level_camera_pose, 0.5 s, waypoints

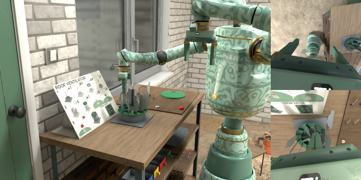R -66 456 1549, 0 100 1, 23 -1 97, 1. L 259 188 1080, 0 100 0, -69 0 72, 110. Base. Camera 621, 0 28 96, 100 0 0
R483614637500600501523499597001 L565547520500600500431500572110 B500500500

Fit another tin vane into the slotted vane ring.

R485614639500600501536499593022
